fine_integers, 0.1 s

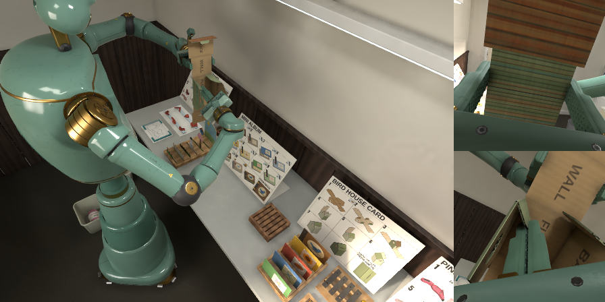R 421 -64 1383, -13 97 21, 75 -4 66, 1. L 438 -11 1464, 0 -98 18, -100 0 -1, 81. Base. Camera 59 -878 1981, 36 59 -72, 89 -46 6
42078,-6364,138320,-5534,-15265,-17699,91,43821,-1101,146389,10709,-10861,12997,8062,0,0,0

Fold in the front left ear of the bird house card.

42935,-6387,139577,-1900,-18195,-19741,0,43886,-1054,146290,10707,-10935,13015,7064,-7,-4,1
